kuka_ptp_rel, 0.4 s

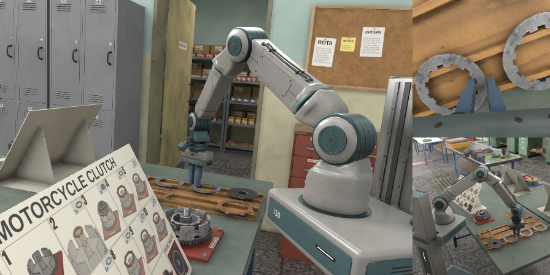R joints 63 51 -10 93 13 37 -121, 255 -523 29, 1 0 -100, 67 -75 1, 17. Torso joints 598. Base. Camera 604 668 415, -30 -94 -17, -95 29 8

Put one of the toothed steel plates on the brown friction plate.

PTP_REL {A1 -0.41, A2 -2.40, A3 -0.36, A4 0.85, A5 -0.41, A6 1.45, A7 0.63}
GRIP(0.0)
